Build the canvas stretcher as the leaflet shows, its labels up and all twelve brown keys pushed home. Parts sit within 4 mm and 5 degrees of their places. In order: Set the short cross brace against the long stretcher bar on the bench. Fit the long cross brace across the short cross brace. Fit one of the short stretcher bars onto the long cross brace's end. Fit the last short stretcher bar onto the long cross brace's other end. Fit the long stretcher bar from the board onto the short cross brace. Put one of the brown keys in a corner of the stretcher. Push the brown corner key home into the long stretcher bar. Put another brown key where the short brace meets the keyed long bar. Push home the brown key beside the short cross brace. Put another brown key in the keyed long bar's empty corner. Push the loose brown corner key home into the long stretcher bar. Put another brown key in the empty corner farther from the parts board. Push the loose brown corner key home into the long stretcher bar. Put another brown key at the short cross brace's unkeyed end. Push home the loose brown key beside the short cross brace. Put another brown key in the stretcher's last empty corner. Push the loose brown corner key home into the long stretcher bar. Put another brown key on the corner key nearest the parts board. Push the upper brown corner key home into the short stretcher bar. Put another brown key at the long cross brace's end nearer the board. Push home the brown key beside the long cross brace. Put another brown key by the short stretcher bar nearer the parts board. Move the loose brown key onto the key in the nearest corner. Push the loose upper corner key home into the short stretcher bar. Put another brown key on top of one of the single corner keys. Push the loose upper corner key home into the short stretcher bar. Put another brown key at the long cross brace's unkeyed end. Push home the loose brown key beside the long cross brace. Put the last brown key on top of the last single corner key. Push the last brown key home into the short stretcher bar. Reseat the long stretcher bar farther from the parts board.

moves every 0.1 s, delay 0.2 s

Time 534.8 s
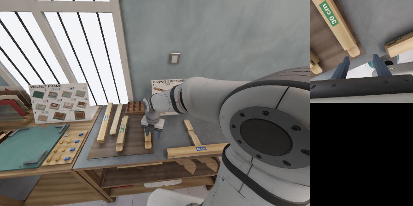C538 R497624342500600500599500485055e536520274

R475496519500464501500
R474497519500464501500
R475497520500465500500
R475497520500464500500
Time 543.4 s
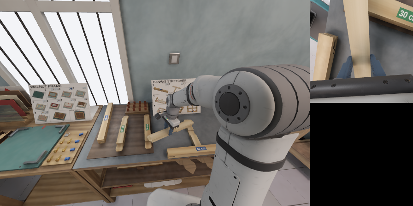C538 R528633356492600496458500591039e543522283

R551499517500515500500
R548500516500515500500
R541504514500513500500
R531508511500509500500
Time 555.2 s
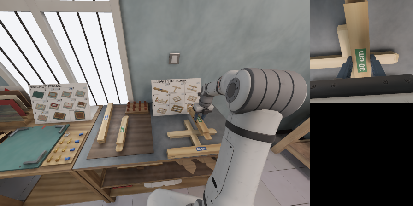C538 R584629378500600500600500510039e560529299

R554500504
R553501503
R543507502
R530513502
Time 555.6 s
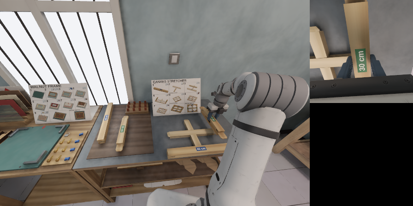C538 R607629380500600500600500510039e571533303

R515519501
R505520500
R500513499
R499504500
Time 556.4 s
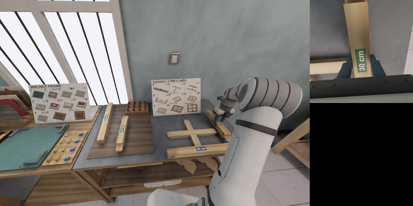C538 R616638381500600500600500510039e576538308

R500518500
R500514497
R500507491
R501501488
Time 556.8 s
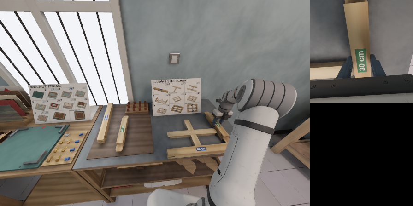C538 R616645380500600499600500510039e578540310

R501500486
R501500486
R500500486
R500500486
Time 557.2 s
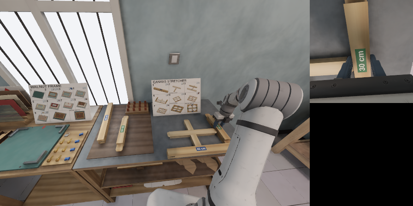C538 R616646375500600500600500510039e577538307

R496499489
R491499493
R488499496
R489500497
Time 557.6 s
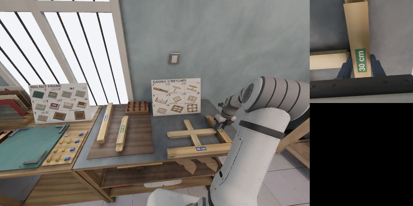C538 R614646371500600500600500510039e576535304

R493500498
hold
hold
hold
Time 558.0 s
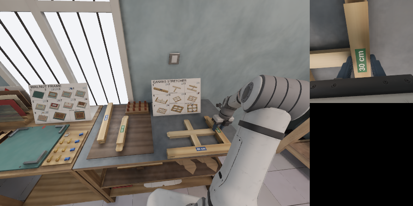C538 R611646370500600500600500510039e574534303

R499500500500500500516
hold
hold
hold
hold
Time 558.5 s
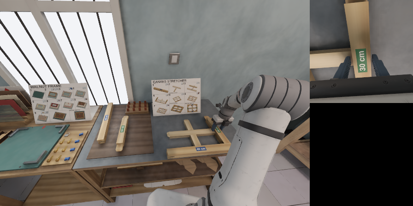C538 R611646370500600500600500510055e574534303

hold
R500492500
R500479500
R492472500
R477473500
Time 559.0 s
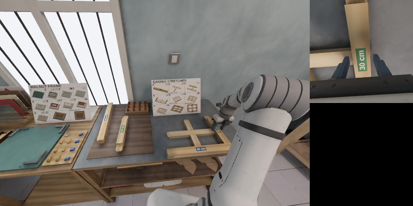C538 R611642370500600500600500510055e573533302

R463481500
R453491499
R448498499
R446499500
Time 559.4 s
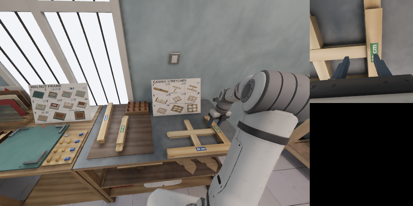C538 R597634370501600500600499510055e565528296

R446499500
R446499500500501501500
R446499500
R447499499
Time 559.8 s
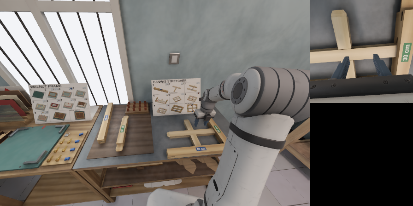C538 R573633369501600500600499509055e556525293

R447500499
R447499500500500500500
R446499500
R446499500
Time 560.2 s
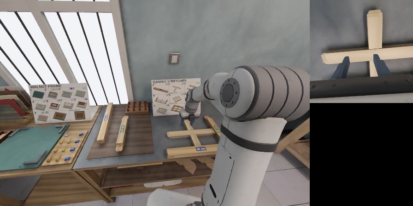C538 R547633369501600500600499509055e548524291

R447500500
R447500500
R447499500
R446499500
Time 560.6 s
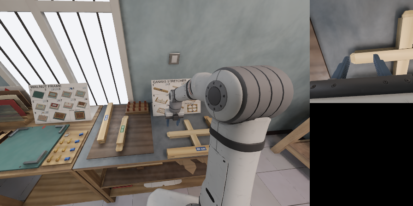C538 R526633368501600500600499509055e540525291

R446500500
R446500500
R447499500
R447499500
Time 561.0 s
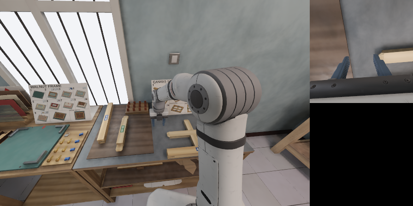C538 R502633368501600500600499509055e532527294

R447499500500501501500
R446500500
R447500500
R447500500
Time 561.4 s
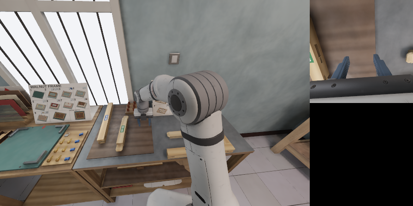C538 R479632367500600500600500508055e522530298

R447499500
R448499500
R455500500
R467500500
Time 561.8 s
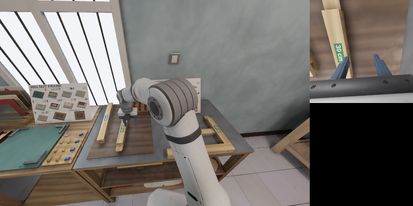C538 R456632367500600500600500508055e510537302

R480500500
R492500500
hold
R500499500
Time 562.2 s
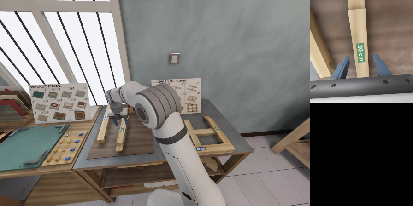C538 R446632367500600500600500508055e504541303

hold
R500504500
R501514499
R501519499
R500519499501500500500
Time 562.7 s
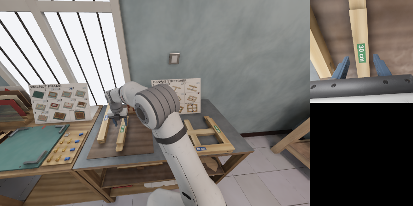C538 R446636367500600500600500508055e504541304

R500517499
R500516500
R500512500
hold
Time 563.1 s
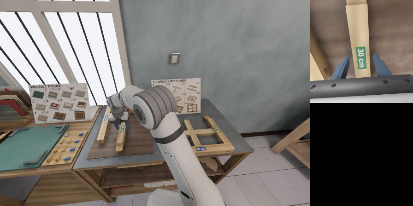C538 R446643367500600501600500508055e502543305

hold
R500500500
hold
R500500500500501500460
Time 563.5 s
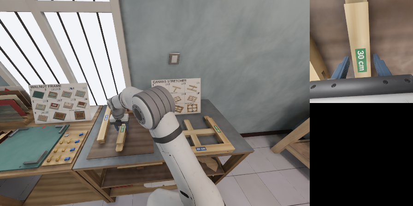C538 R446644367500600501600500508055e502543306

R500499500500501500460
R500499500500500500460
R500500500500500500460
R500500500500500500460
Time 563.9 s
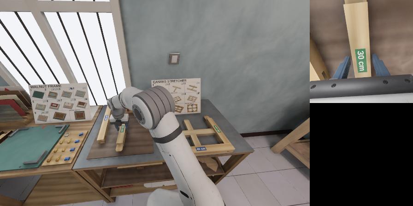C538 R446644367500600501600500507040e502543306

R500500500500500500490
R500493500500500500490
R500480500500500500490
R503469500
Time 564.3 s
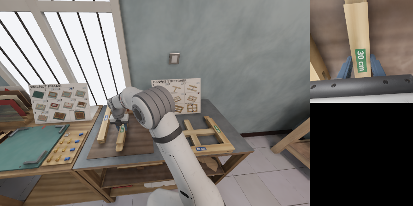C538 R446643367500600500600500507039e502543305

R508465500
R521473501
R538484502
R551493503500499499500
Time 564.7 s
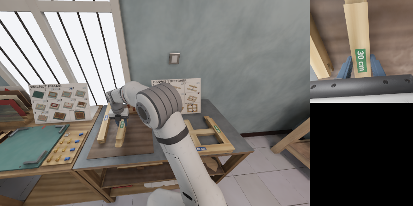C538 R450630367499600501600500507039e508538302

R555497503
R556499502
R556499502499500500500
R556499502
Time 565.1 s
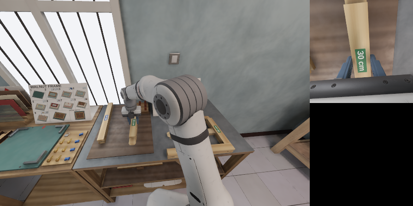C538 R473629368500600501600500508039e520531298

R555499503
R555499503
R556499502500499499500
R550503502
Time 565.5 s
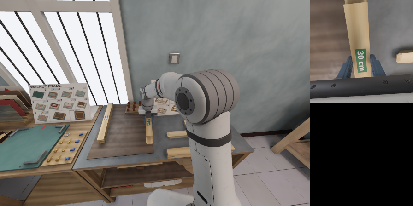C538 R497629370500600500600500508039e530527295

R539509502
R525516501
R511521500
R502518500
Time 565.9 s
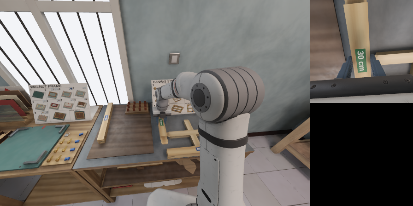C538 R515633371500600500600500509039e536526295

R499509500
hold
hold
hold
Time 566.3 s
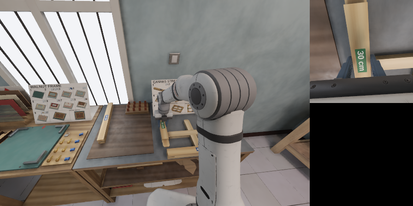C538 R515638371501600500600499509039e536527297

R500507499500500501500
R499515498
R499518498500499501500
R500515496
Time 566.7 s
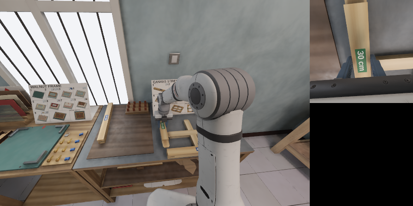C538 R515641371500600500600500509039e535528298

R501508491
R501502487
R501500485
R501499485
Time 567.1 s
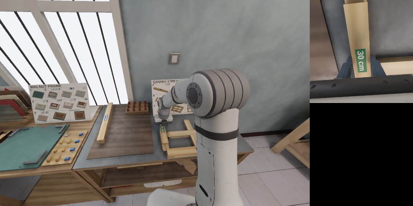C538 R516646367499600500599501510040e535528298

R501499486
R502499487
R506499491
R510499495
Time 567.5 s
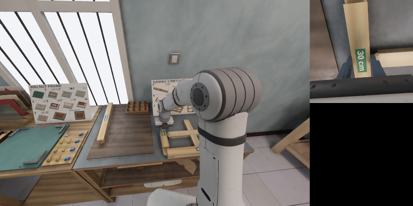C538 R516646361499600500599501510039e536526294

R512499498
R512500498
R508500499
hold
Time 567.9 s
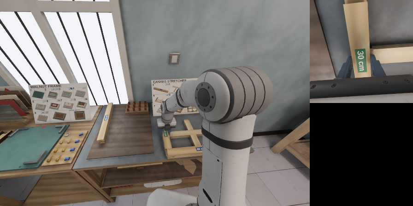C538 R521646360499600500599501510039e538525293

hold
hold
R500500500500500500516
hold
hold
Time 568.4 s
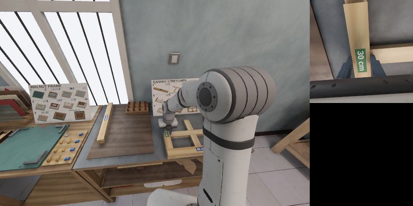C538 R522646360499600500599501510039e538525293

hold
hold
hold
R500492500
R500478500
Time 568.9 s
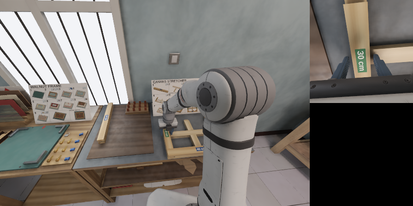C538 R522646360499600500599501510055e538525293

R491471500
R475474501501500500500
R460483502502499500500
R451492502502499500500
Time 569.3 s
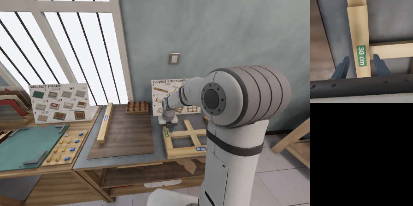C538 R519637360499600500599501510055e538523287

R447498501502499500500
R446500502503499501500
R446499503503499501500
R446499504502499501500
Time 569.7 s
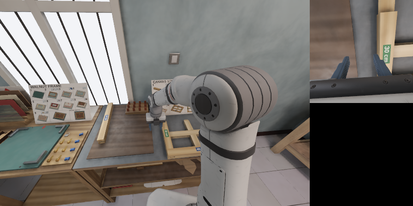C538 R497633360500600504599500512055e530525288

R445500507502499501500
R446499509503499501500
R447499512503499500500
R448499516503498500500
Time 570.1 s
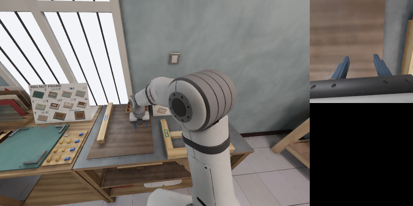C538 R473633362499600507599500513055e520529293

R449500520502498501500
R451499523502499501500
R452499525503499501500
R452500527503499501500
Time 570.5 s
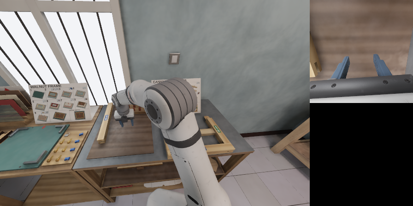C538 R448632371499599511599500515055e506538301

R452500527503499501500
R452500527503499501500
R452499526503499501500
R453499526503499501500
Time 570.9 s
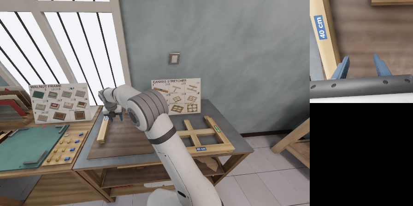C538 R429632380498599515599500516055e493553310

R459499523
R469499518502499501500
R481499511
R492499505
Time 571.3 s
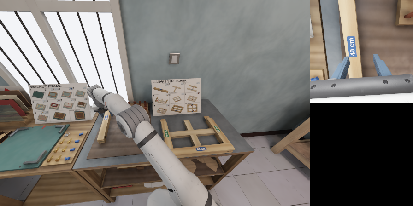C538 R411632390497598517598500518055e480577318

hold
hold
hold
R500508499501500500500
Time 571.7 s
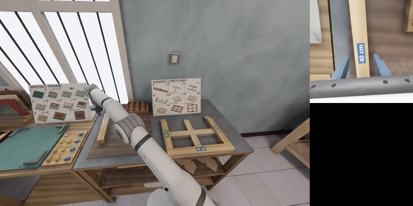C538 R407632392496598518598500518055e478582320

R500517498
R500519497
R500517499
R500516500
